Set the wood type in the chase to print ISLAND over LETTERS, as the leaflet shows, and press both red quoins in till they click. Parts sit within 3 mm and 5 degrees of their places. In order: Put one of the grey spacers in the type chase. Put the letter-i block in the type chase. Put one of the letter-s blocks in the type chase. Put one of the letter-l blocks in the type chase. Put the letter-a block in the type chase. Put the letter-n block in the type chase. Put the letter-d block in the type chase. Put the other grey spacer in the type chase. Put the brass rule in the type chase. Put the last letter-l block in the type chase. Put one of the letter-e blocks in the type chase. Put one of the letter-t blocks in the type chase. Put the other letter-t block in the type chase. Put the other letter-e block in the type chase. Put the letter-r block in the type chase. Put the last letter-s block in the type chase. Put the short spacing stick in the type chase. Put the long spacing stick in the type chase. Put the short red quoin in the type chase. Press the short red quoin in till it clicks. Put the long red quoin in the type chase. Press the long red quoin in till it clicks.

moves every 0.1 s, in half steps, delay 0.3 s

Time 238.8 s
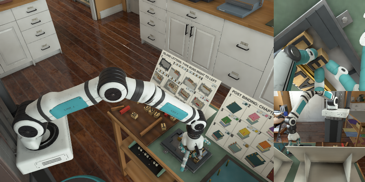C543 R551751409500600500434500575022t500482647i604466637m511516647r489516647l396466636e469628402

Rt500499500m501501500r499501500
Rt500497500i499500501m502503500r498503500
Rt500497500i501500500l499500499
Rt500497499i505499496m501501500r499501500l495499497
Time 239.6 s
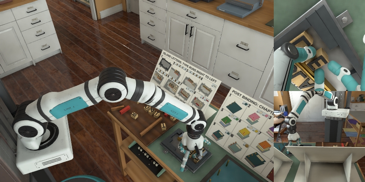C543 R551751409500600500434500575030t500477647i605466636m513519647r486519647l394465635e469628402

R495492502469502475500l497499497
R497494503470502472500l498499498
R503496497480500480500
R508498488490500492500l496499497
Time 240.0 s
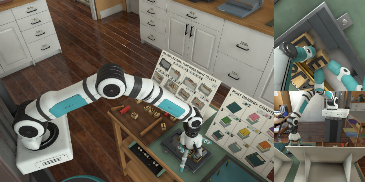C543 R551750408508599491435512575030t500477647i611464630m513519647r486519647l391464632e467624404

R512500483
R510500484l498500498
R508500488l499500499
R506500493r498500501
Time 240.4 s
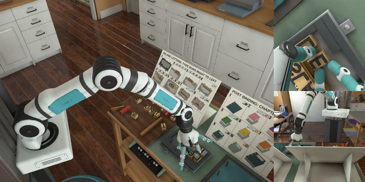C543 R552749408521595476438531572030t500477647i613464629m513519647r487518646l390464632e465621409

R503498497
Rr497500501
hold
Rr496500500
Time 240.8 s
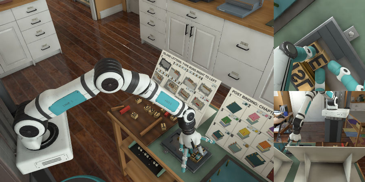C543 R555750405521595476438532572029t500477647i613464629m513519647r488518646l387464629e466622408

Rt500499500m501501500r495502500
R496496502t500498500r494502500
R495492504m501501500r494503501
R494480505r495503501
R494470505r497503501
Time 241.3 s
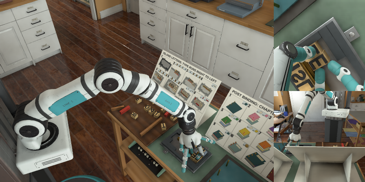C543 R555750405521595475438532572030t500477647i613464629m514519647r488518646l387464629e466622408

R492470510504510498500r499501501
R486478517507522497500r502499500
R478484530513538494500r503499500
R471486542519554494500
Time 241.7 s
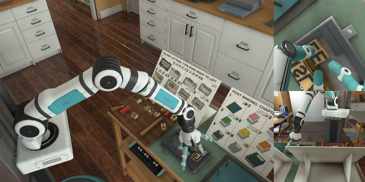C543 R554746406521595475438533572035t500475647i613464629m514520647r483521647l387464629e465619408

R460490557523572492500
R454492569525586493500
R450494575526594495500
R450496575524596496500
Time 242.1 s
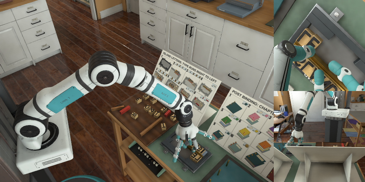C543 R550742413519596479462527589034t500475647i613464629m514520647r485521647l387464629e462616410

R450498575523596498500
R450502573522596499500
R452504574519596503500
R453506572518594505500
